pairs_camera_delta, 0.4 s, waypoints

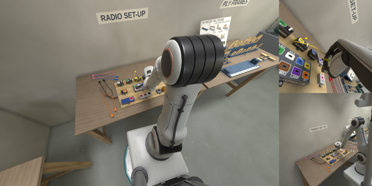R 104 -159 890, 31 9 95, -21 -97 16, 0, tips 24 55 154, 27 78 156, 9 63 90, -14 61 79, -31 59 72. Base. Camera 715, 0 -58 -81

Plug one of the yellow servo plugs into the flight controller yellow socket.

position x=+11 y=-4 z=+3 rotation rx=+0.7 ry=-7.6 rz=-3.5 thumb thumb_x=+4 thumb_y=+21 thumb_z=-12 index index_x=+3 index_y=-20 index_z=-12 middle middle_x=+0 middle_y=+0 middle_z=+0 ring ring_x=+0 ring_y=+0 ring_z=-1 little little_x=+1 little_y=+0 little_z=+1 | base forward=+0 left=+0 turn_left=+0.0
